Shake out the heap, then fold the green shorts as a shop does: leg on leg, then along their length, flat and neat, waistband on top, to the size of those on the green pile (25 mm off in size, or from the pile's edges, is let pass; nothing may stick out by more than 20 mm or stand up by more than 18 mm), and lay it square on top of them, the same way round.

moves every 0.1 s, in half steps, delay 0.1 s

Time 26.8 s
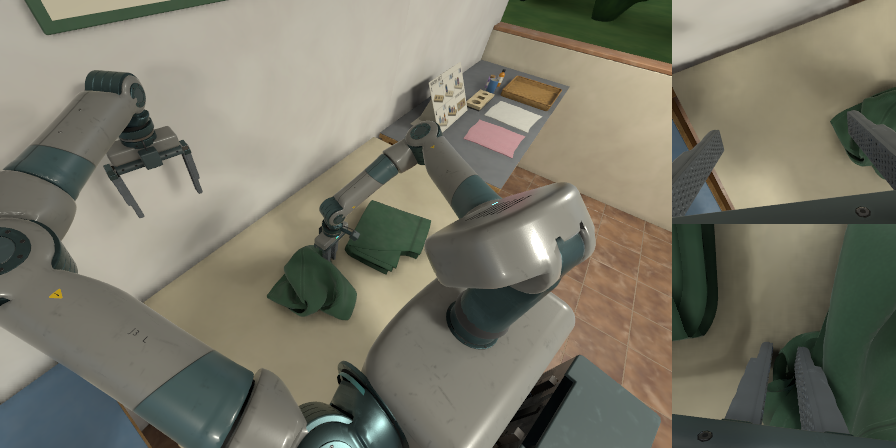C548 R506736409499600500439499420024e572621437 L406634377500600500576500565128e412579293

hold
R502504501501500498494
hold
hold
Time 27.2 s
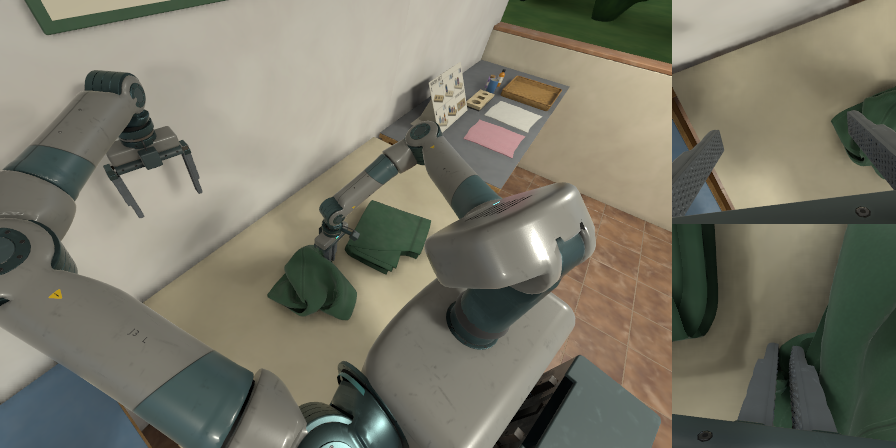C548 R506736409500600500440500420012e571621437 L406634377500600500576500565128e412579293

hold
hold
hold
hold
hold
hold
hold
R504504501
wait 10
R504502501
hold
R504504501
hold
R504504501500500500497
R504504501500500500509
hold
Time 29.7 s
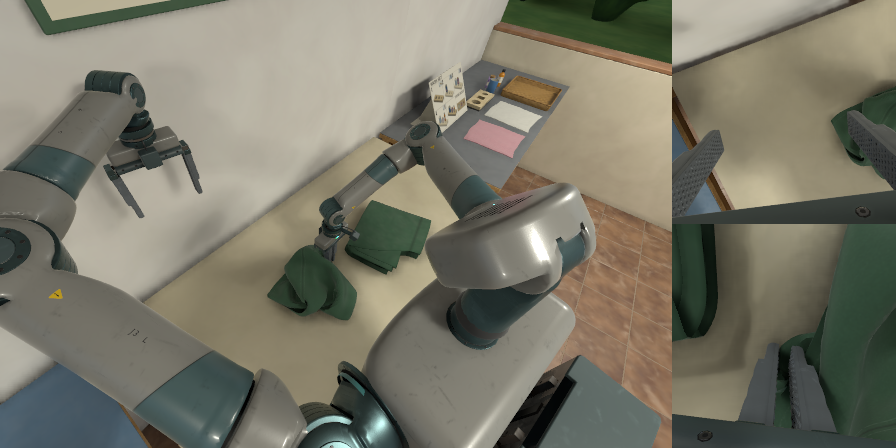C548 R506736409500600500440499420010e571621437 L406634377500600500576500565128e412579293

R504504501502500499497
hold
hold
hold
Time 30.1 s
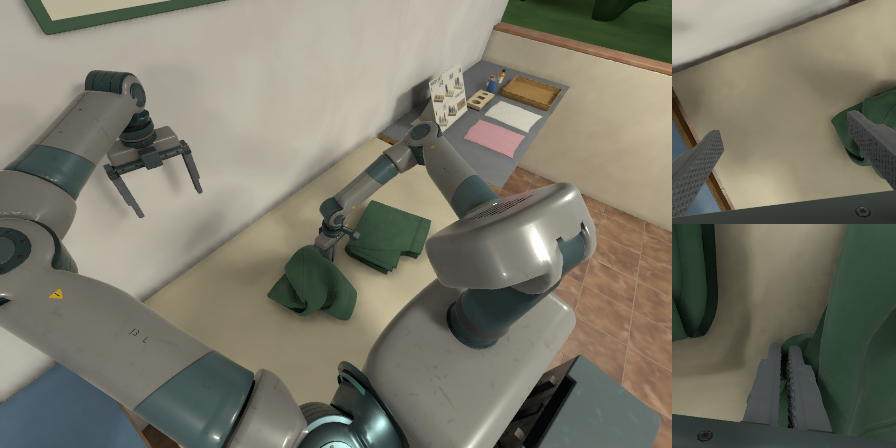C548 R506736409499600500440500420008e571621437 L406634377500600500576500565128e412579293

hold
hold
R504502501
hold
R504504501
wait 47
R502482499
R502462499
R501436498501502498495
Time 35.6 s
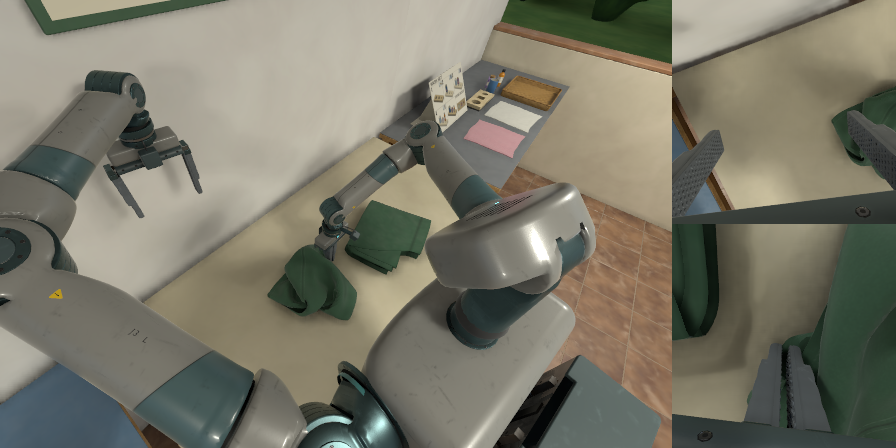C548 R506735409500600500440500420006e572621437 L406634377500600500576500565128e412579293

R499420496
R498410493
R498424491
hold
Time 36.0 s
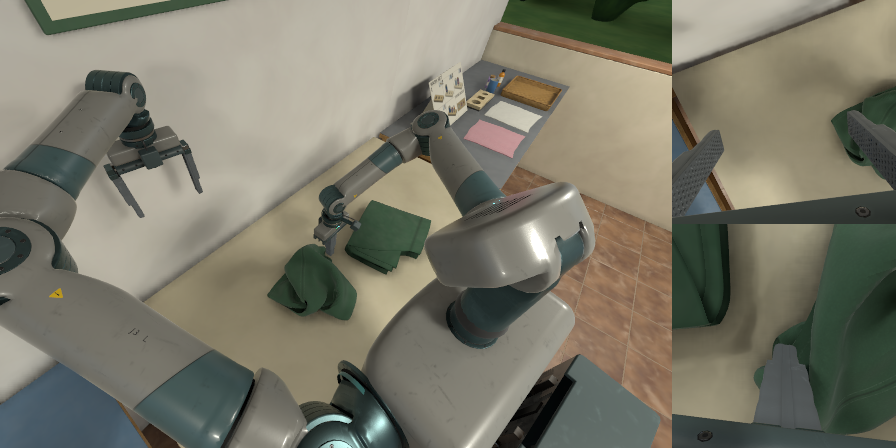C548 R506721409500600500439500421000e574613437 L406634377500600500576500565128e412579293

R501484498
hold
R501498498500500500540
R502498499500500500540
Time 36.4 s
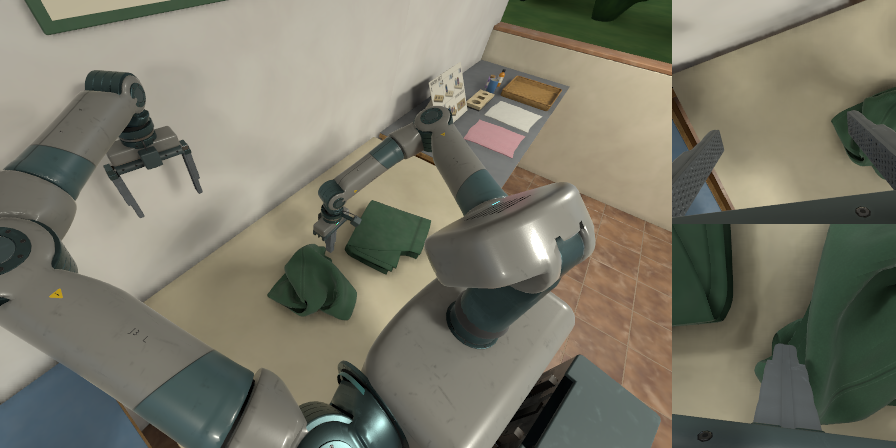C548 R506718409501600500439501421000e574610437 L406634378500600500576500565128e412579293

R503498497500500500540
R502498499500500500540
R501500498500500500535
hold
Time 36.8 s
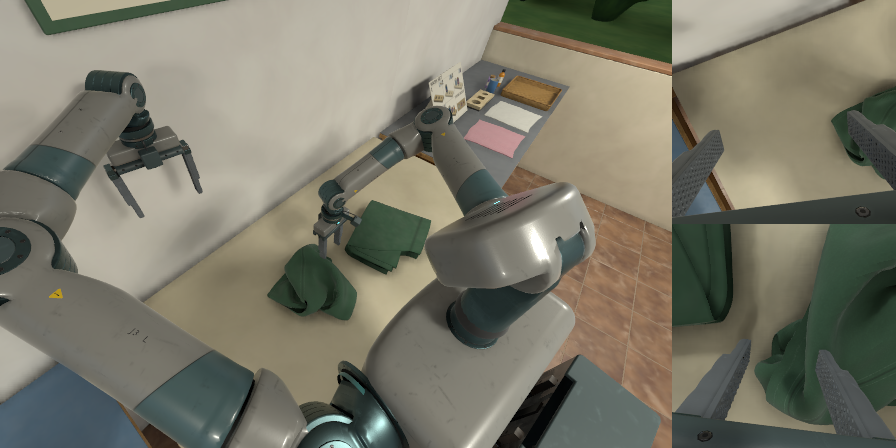C548 R506718409501600500439501421068e575610437 L406634377500600500576500565128e412579293

hold
hold
R470498525500504500508
R441500550501508502515
R431502558501510502500
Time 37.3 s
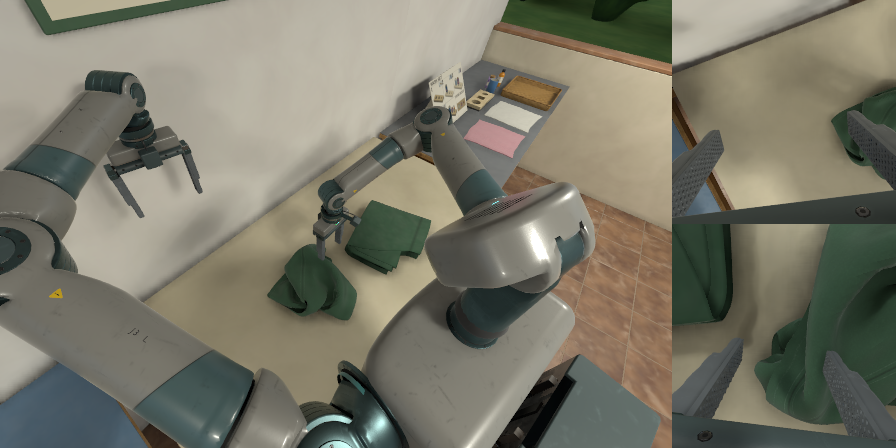C548 R505718410501600500439500421083e574610437 L406634377500600500576500565128e412579293

R442512545499510502500
R464536528
R480562513e469544494
R493554504
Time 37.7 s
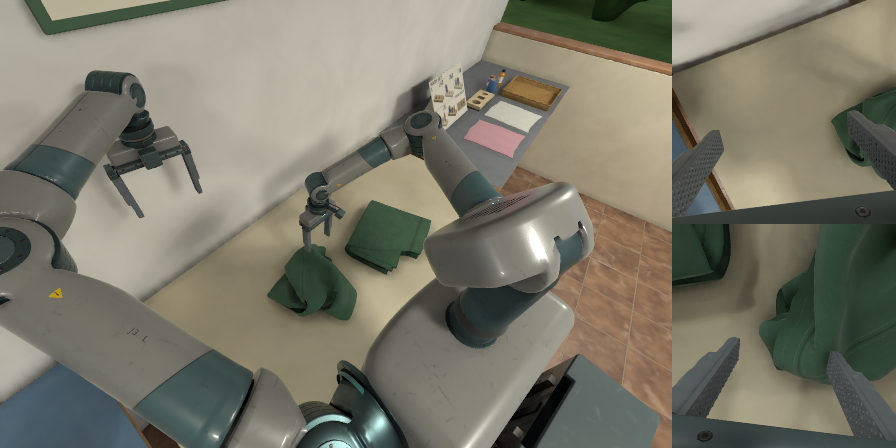C548 R493720418500600499434500425090e567614436 L406634378500600500576500565128e412579293

R498528501
hold
R502500499502500501500
hold
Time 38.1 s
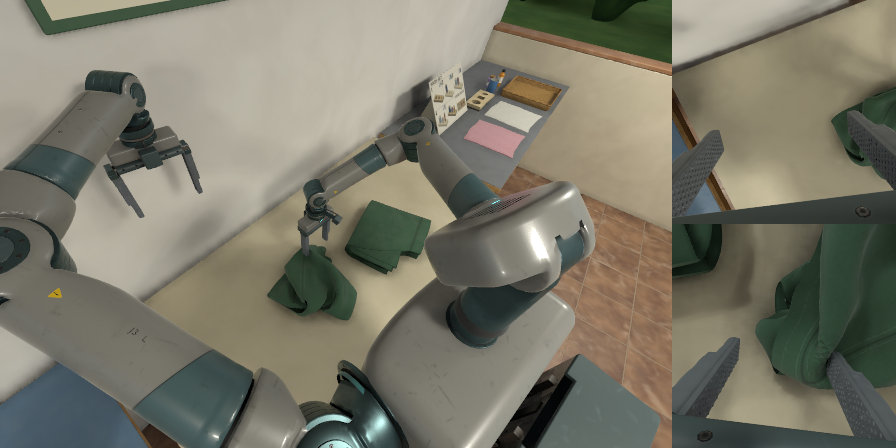C548 R492728419500600500434500425090e565618435 L406634378500600500576500565128e412578293

hold
hold
R501500498
R501504498
R502508499
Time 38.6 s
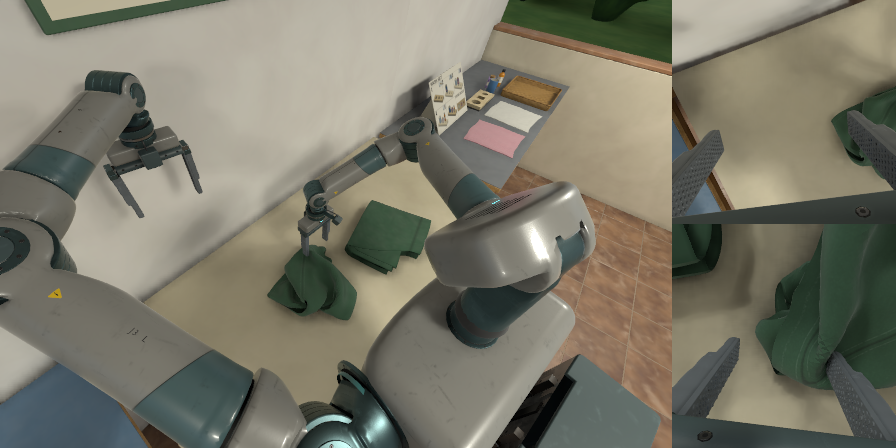C548 R492728419500600500434500425090e565618435 L406634377500600500576500565128e412578293

R502512499
R502512501
R500512500
R500512500
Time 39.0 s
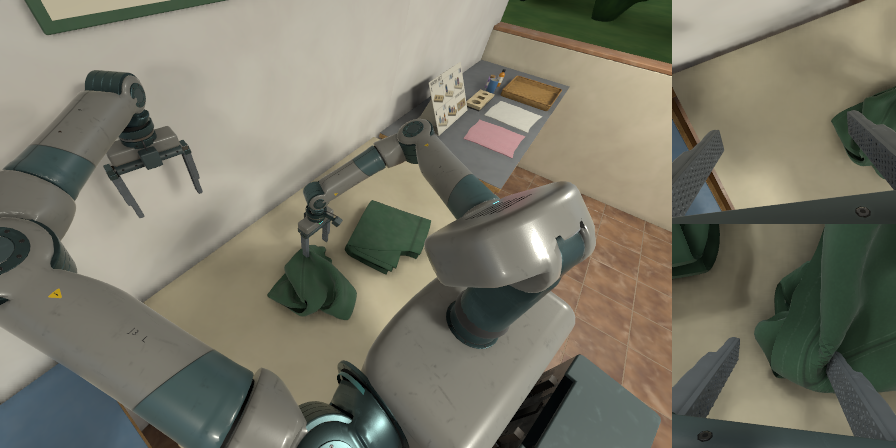C548 R492729419500600500434500425090e564619435 L406634377500600500576500565128e412578293

R502512499
R502512499
R502512499
R502514499
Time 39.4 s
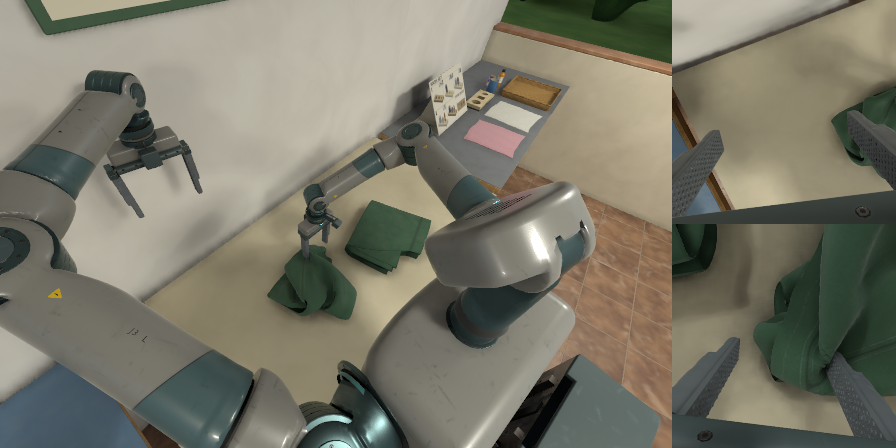C548 R492732419500600500434500425090e564621435 L406634377500600500576500565128e412578293

R502514499
R502514499
R502514499
R502516499
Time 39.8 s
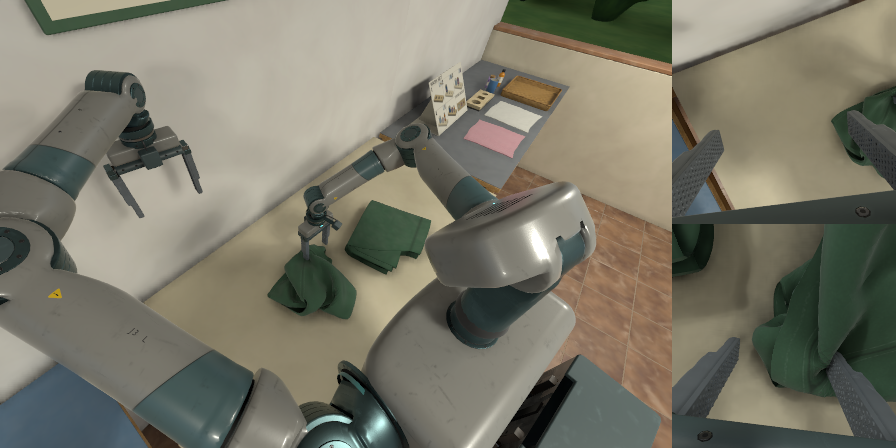C548 R492734419500600500434500425090e564622435 L406634377500600500576500565128e412578293

R502496501
R502494501
hold
hold
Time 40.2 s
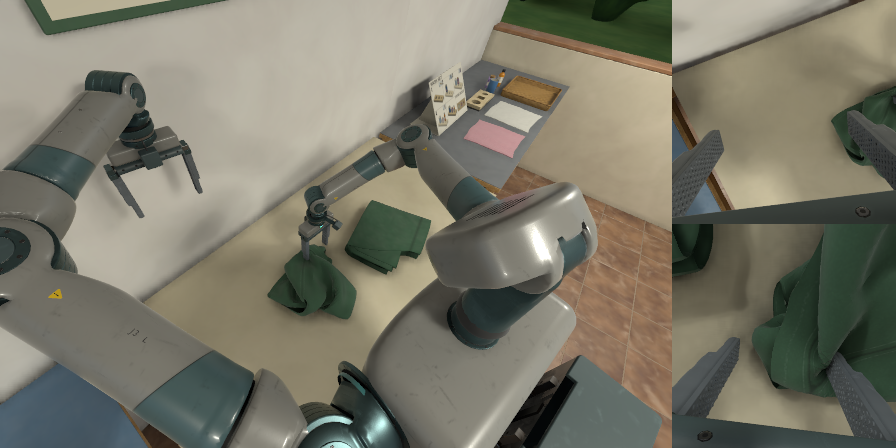C548 R492734419499600499434499425090e564623435 L406634377500600500576500565128e412579293

hold
hold
R502500499501500498470
hold
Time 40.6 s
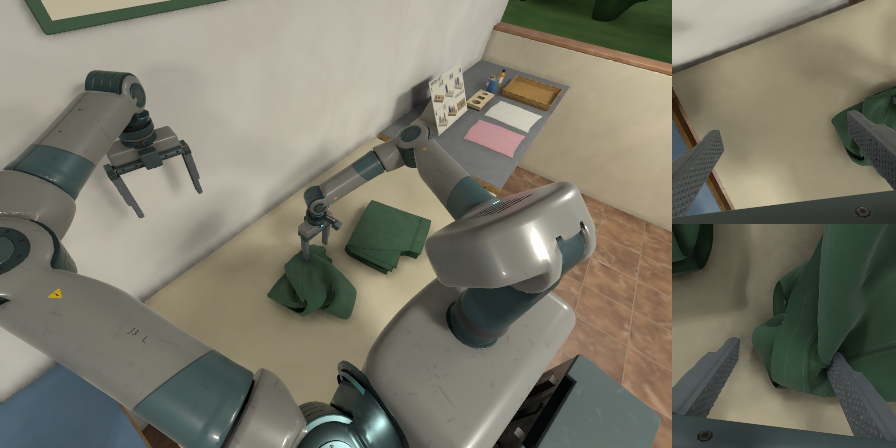C548 R492734419499600500434499425090e564622435 L406634377500600500576500565128e412579293

hold
hold
hold
hold
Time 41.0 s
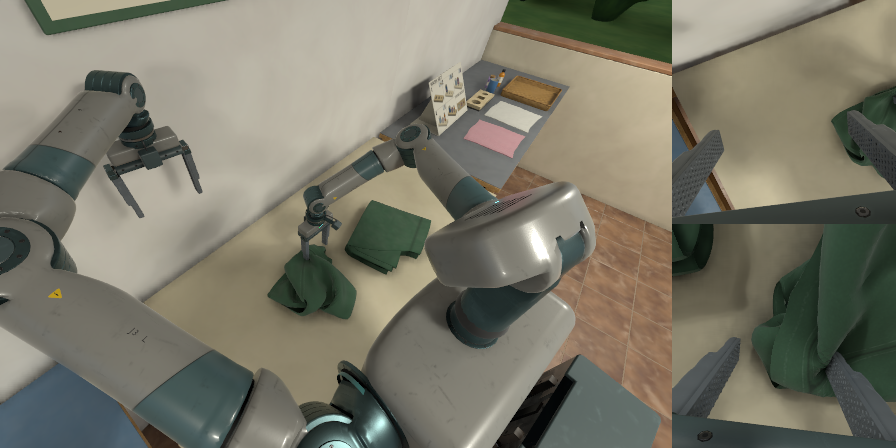C548 R492734419500600499434499425075e564622435 L406634377500600500576500565128e412578293

hold
hold
R502502501
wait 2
R504500501502502501500
R504502501502502501490
R504502501502500501490
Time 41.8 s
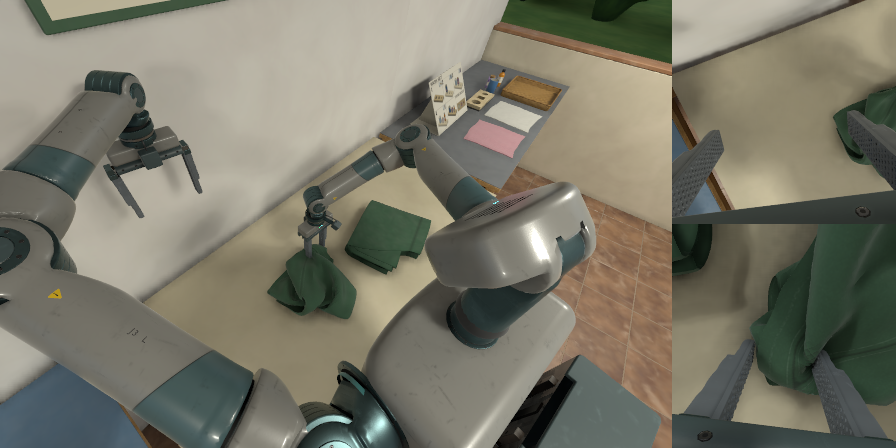C548 R492734419500600499434499425060e564623435 L406634377500600500576500565128e412578293

R502502501502500499490
R502500501501500498490
R502500501501500498490
R504502501
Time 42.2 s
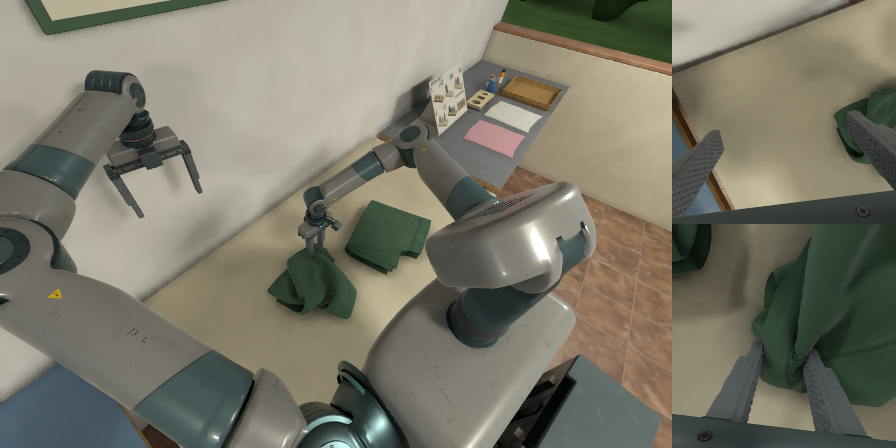C548 R492734419500600500434500425041e564623435 L406634377500600500576500565128e412578293

R504502501502500501500
R504502501502500501497
hold
hold
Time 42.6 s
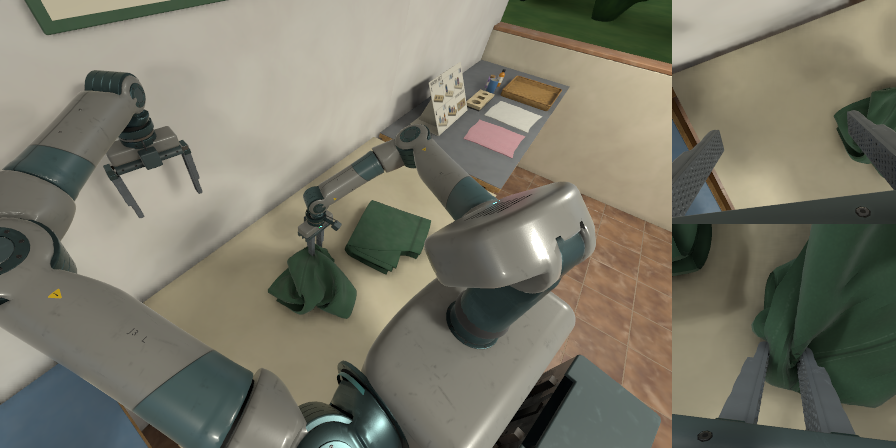C548 R492734419499600500434500425029e564623435 L406634377500600500576500565128e412579293

R504502499501500498471
hold
R502502499
hold
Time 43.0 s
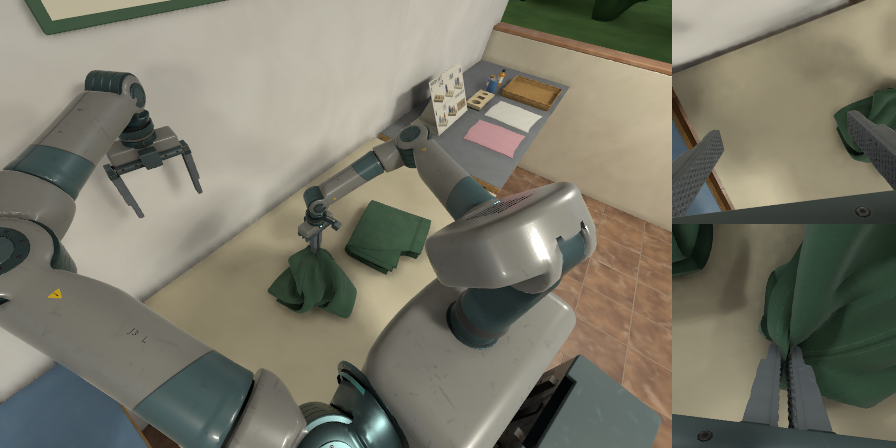C548 R492734419500600500434500425008e564623435 L406634377500600500576500565128e412578293

R502502499
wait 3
R502500499
hold
hold
R502498499 L503498497
R501480496 L507496488502494499500
R500458494 L513494475505486495500
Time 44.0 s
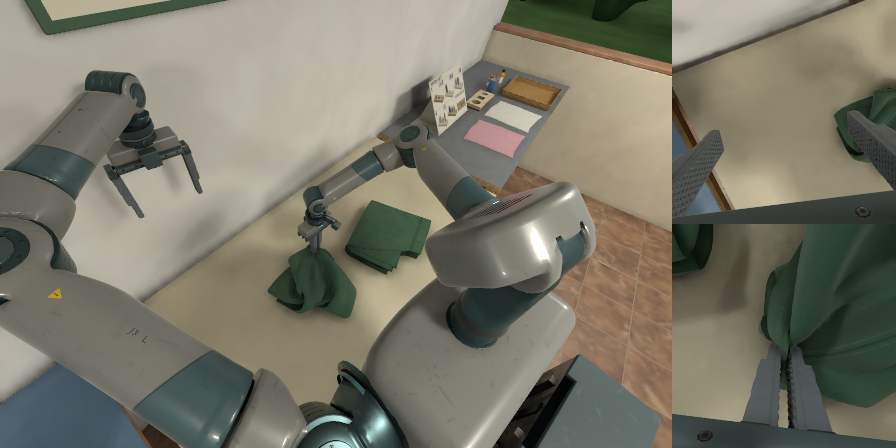C548 R492734419500600500434500425008e564622435 L406634377500600500576500565128e412579293

R496430491 L519492460508478494500
R493410486 L522492450510474492500
R492398483 L523490446511472490500
R494398482500500500500e502440499 L524490449511472489500
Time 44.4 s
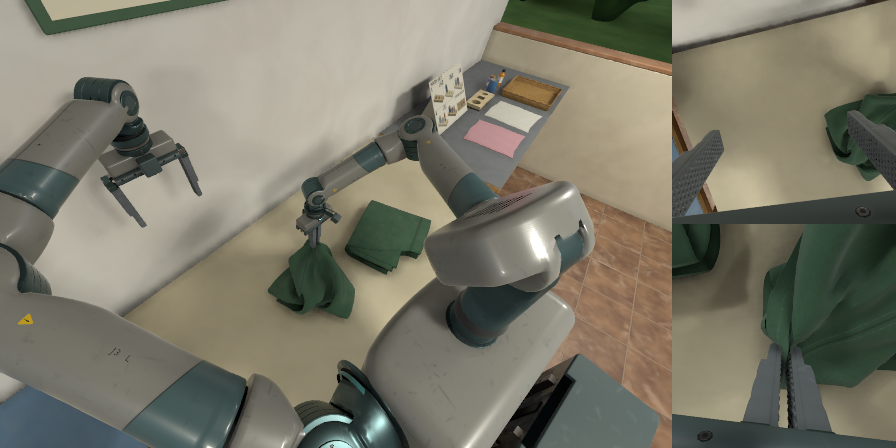C548 R491724418500600500434500425007e565616435 L409633372503600504568495573128e409578284

R494402482e501442496 L525488455511470489500
R493404481e498442493 L525488459511470489500
R493408480 L527488462512470487500
R492406477 L528486464511470482500
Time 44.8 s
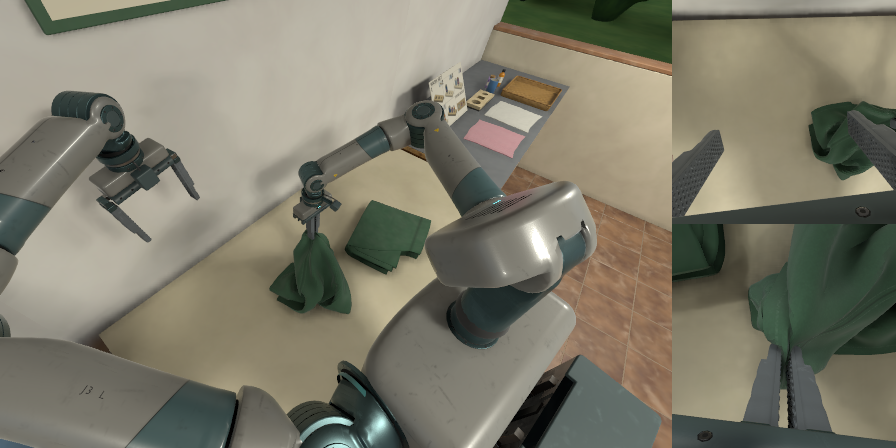C548 R490705414500600501434500425007e566605435 L413632363508599514551484585128e406579271

R491408471 L528484466510470478500e490510445
R492410467 L527482470511470476500e492510446
R491412464 L526482472511472476500
R491412462 L528480472511472476500
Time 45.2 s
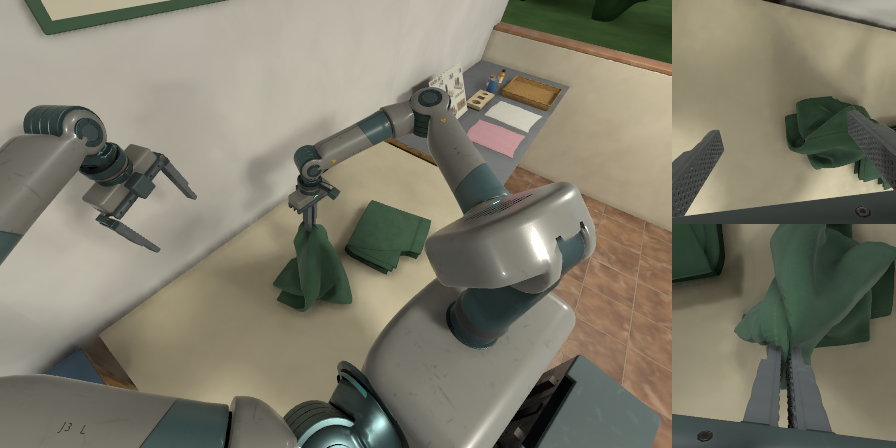C548 R488689410500600501434500425007e566596433 L418629357517596523531473591128e404581259

R490414460 L526480474511470476500
R491414458e486452482 L525478476511470476500
R491416458e485452479 L525478476511470476500
R492416461e487452480 L525476478513470476500
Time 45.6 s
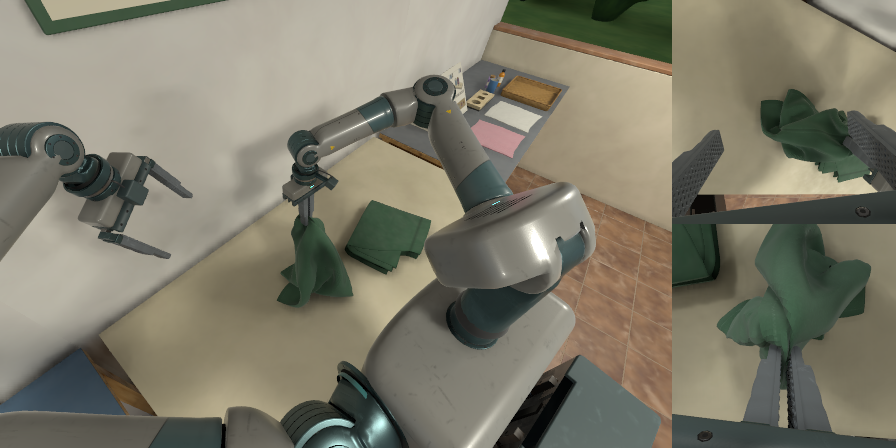C548 R486673402500600501434500425007e564587430 L422626353525591533509463593128e403584249

R495418464e489456480 L525478478511470476500
R496418468e491458481 L524478480511472476500
R497420474e495458480 L524480481511472476500
R497420481 L524480481513472476500
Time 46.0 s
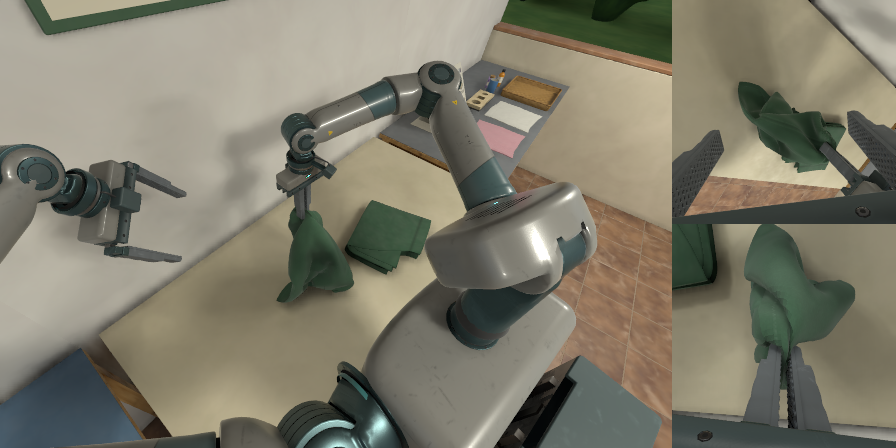C548 R484659396500600501434501425007e563578427 L426622349531584545486457589128e403587238

R500420485 L524482481511472474500
R501420490 L526482482510474472500
R503422495 L526482482508478469500
R504422499 L525482484507480467500
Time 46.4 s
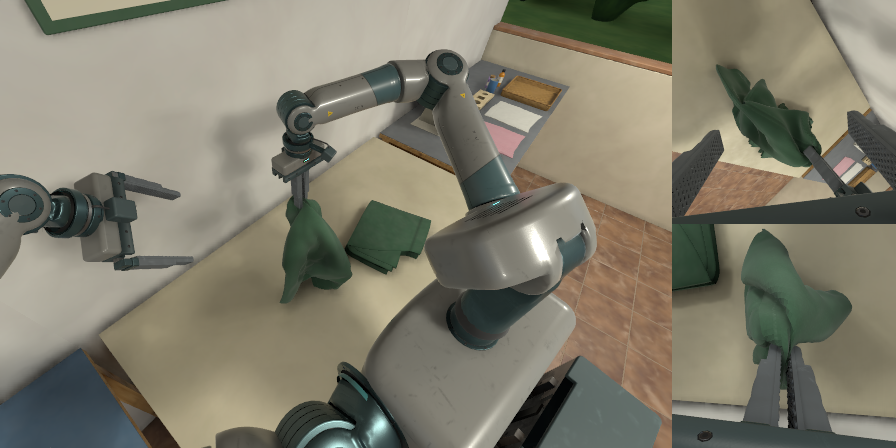C548 R483645394500600501434500425007e563571423 L429619346535575556464456582128e404592228

R504424499e504468485 L525484484505482466500
R504424501e503466482 L527484484505484464500
R502424499e501468482 L527484483507484465500
R504424499e501472482 L526484482507484465500
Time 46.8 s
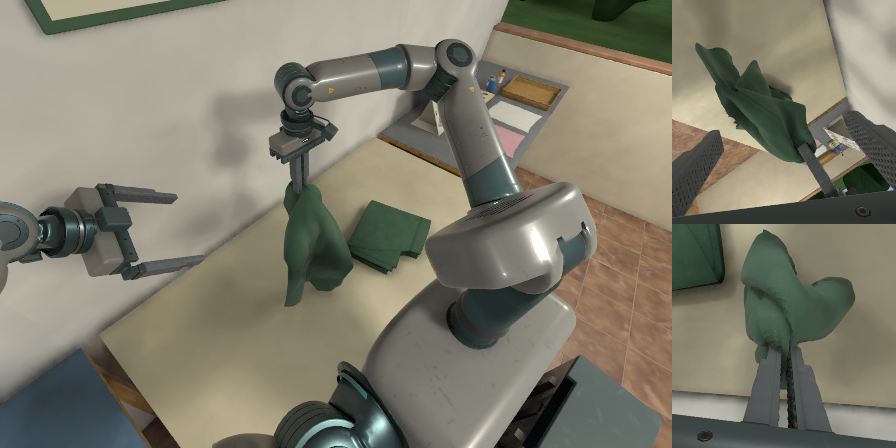C548 R483634394500600500434500425007e565565421 L433617343542566562449461576128e405597220

R504426499e501474482 L525484484507484465500
R504426499e499474481 L525484486505484464500
R504428499e497474481 L524484488505484464500
R504428499e497474481 L524484488507484465500
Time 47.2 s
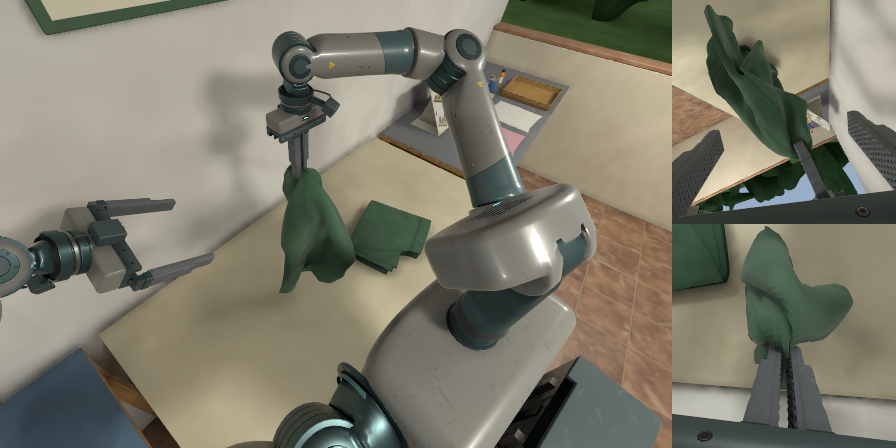C548 R483619394500600500434500425007e566559417 L437614340549552570432473568128e407602212

R504430499e495476480 L524484488507484465500
R504428499e493476480 L524486488507484465500
R504430499e493476480 L523486490507484465500
R504432499e491478479 L522488489507484467500
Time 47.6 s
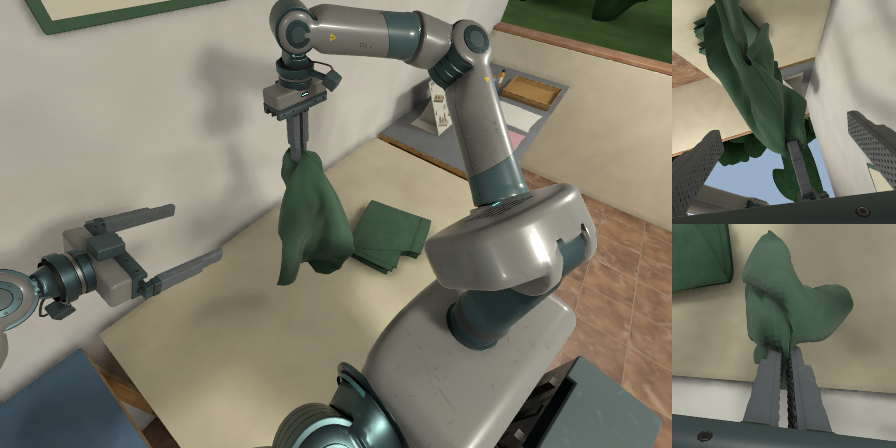C548 R483607394500600500434500425007e566554414 L441612338551537577421486559128e410607205

R504444499e493482481 L519488493506486471500
R504456499 L514490493504490476500
hold
R504486501
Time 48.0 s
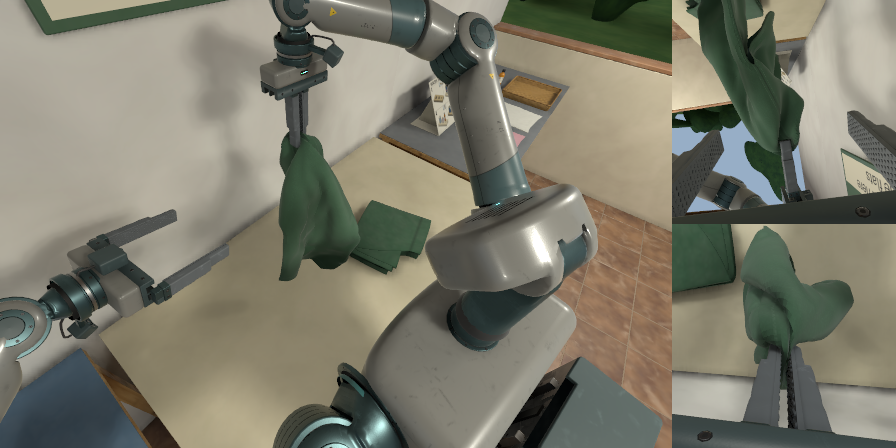C548 R484597394500600501434500425007e565551410 L443610337550526583415499552128e413611199

hold
L504498499500500500500
hold
R505498497
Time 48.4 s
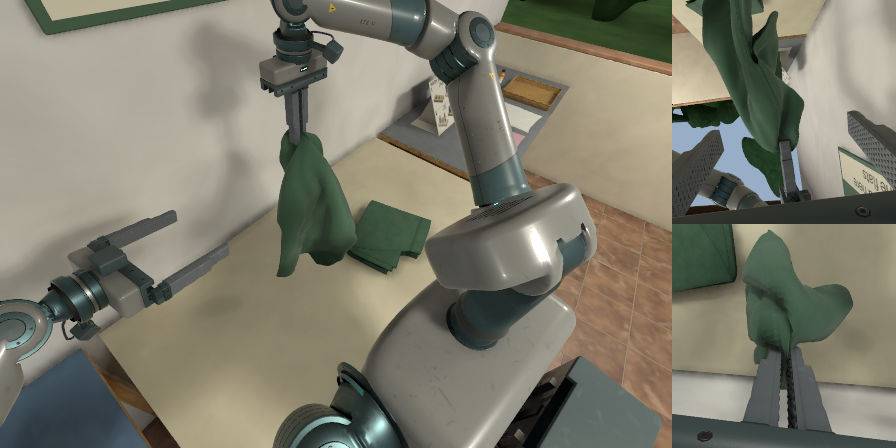C548 R483597394500600501434500425007e565550410 L443610337550525583415500552128e413611198

hold
L506496500
L508494500
hold
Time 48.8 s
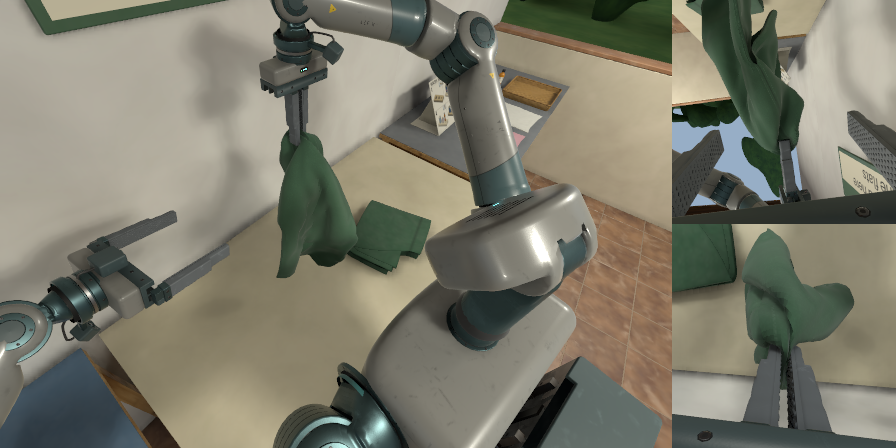C548 R484597394500600501434500425007e565550410 L443610337550525583415500552128e413612198

L508496500
hold
hold
hold
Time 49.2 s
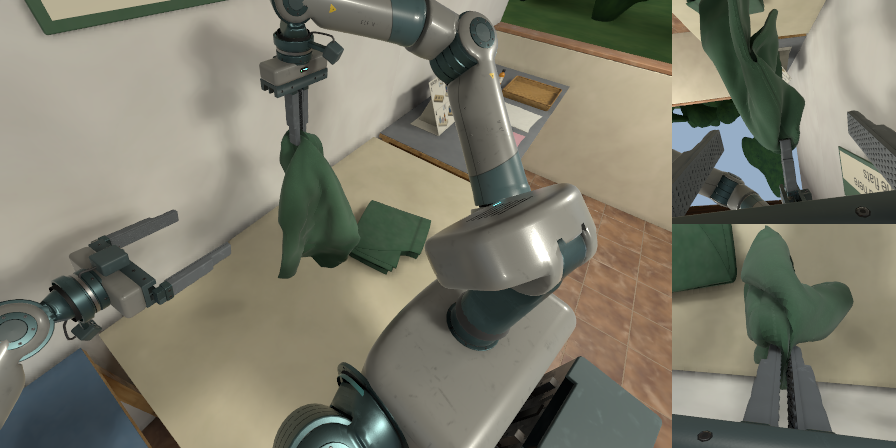C548 R484597394500600501434500425007e565550410 L444610337550525583415500552128e413611198

hold
hold
hold
hold
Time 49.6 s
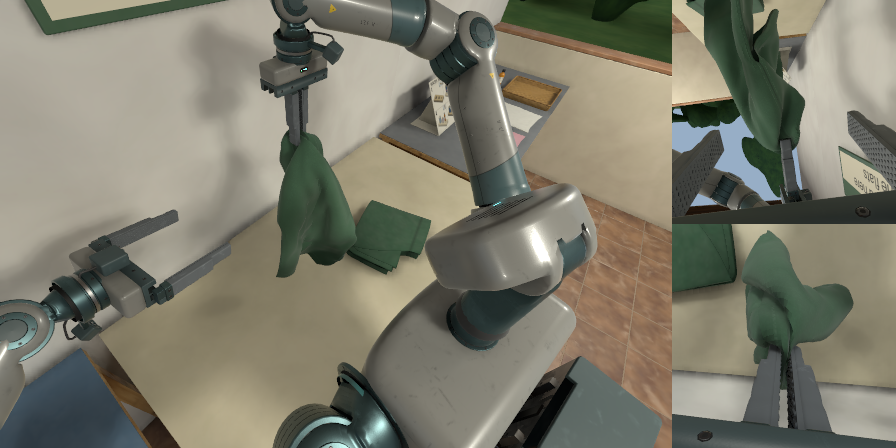C548 R484597394500600501434500425007e565550410 L444610337550525583415500552128e413611198

hold
hold
hold
hold
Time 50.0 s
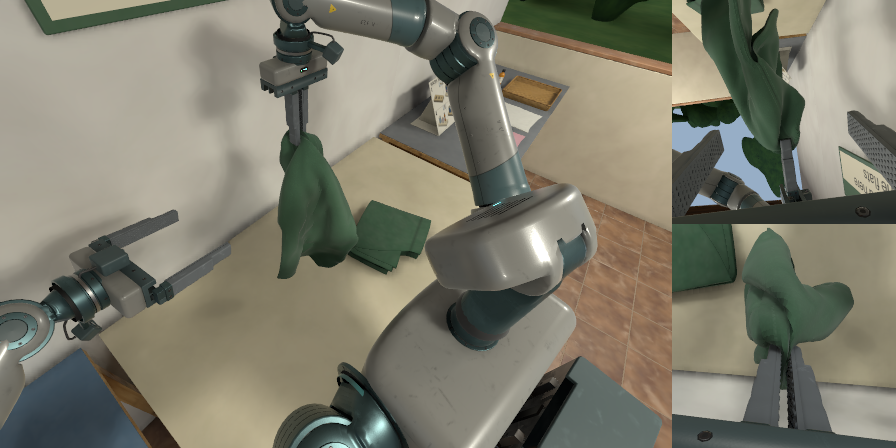C548 R484597394500600501434500425007e565550410 L444610337550525583415500552128e413611198

hold
hold
hold
hold
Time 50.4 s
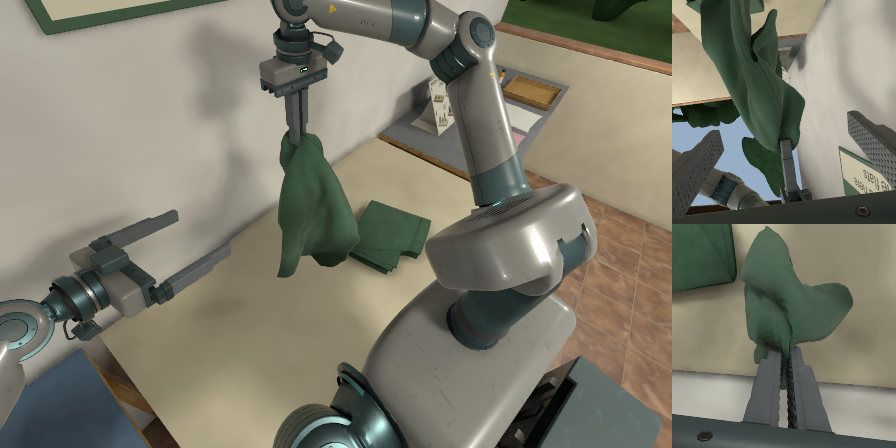C548 R484597394500600501434500425007e565550410 L444610337550525583415500552128e413611198

hold
hold
hold
hold
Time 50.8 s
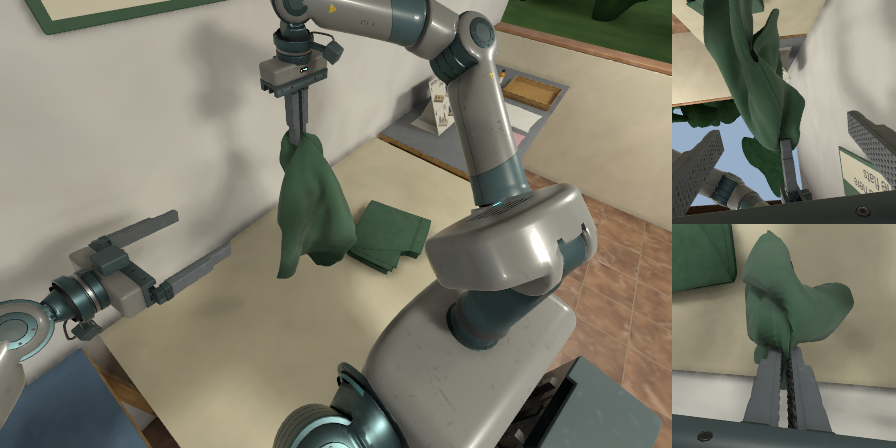C548 R484597394500600501434500425007e565550410 L444610337550525583415500552128e413611198

hold
hold
hold
hold
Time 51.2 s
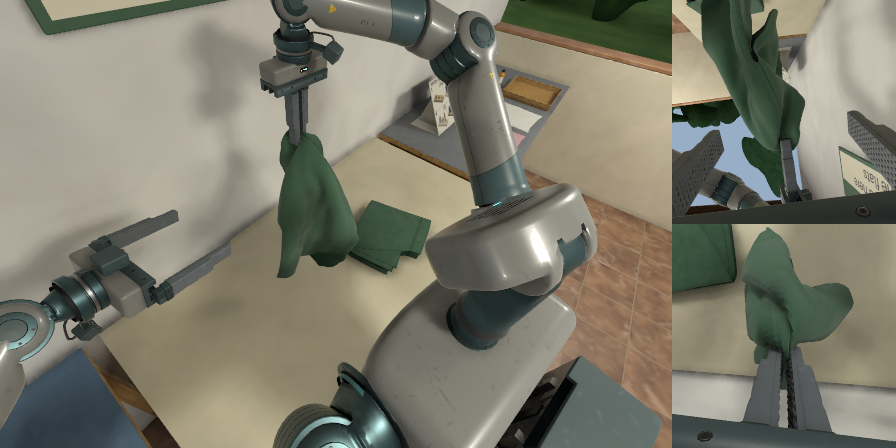C548 R484597394500600501434500425007e565550410 L444610337550525583415500552128e413611198

hold
hold
hold
hold
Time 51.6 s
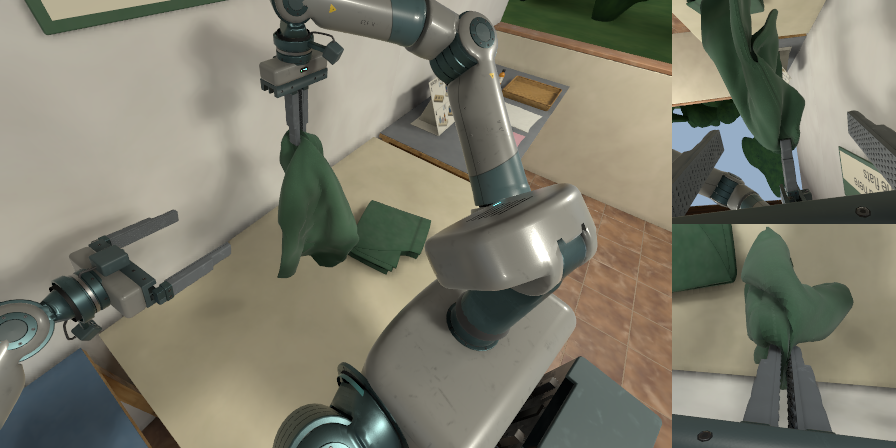C548 R484597394500600501434500425007e565550410 L444610337550525583415500552128e413611198

hold
hold
hold
R504496499498510499500
R504498499498520499500 L502498499502500501500
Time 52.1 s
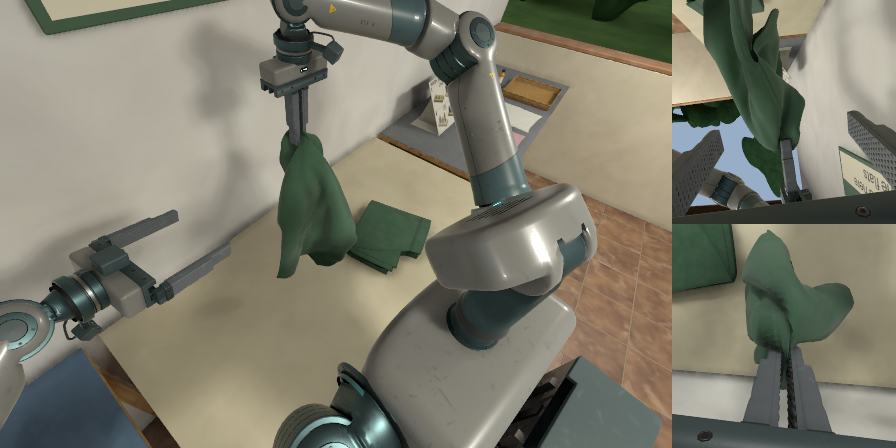C548 R484597394500600501434500425007e565550410 L444610337550525583415500552128e413611198

R502498501498532499500 L502498499502500499500
R502500501500540500500 L502498499503500497500
R504500501500546500500e503486488 L504496501505500497500
R504500499500546500500
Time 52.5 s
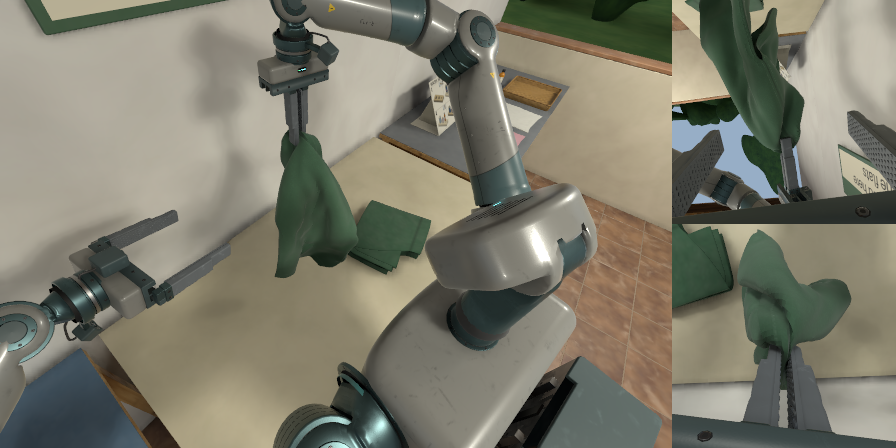C548 R483597394500600500422500437007e565549409 L444610337551524583415500552128e413612198

R504498499499546502500 L504496499504500499500
R504498499499546502500
R504498501500548500500 L502498501503500497500
R504498501498548499500 L504498501505500497500
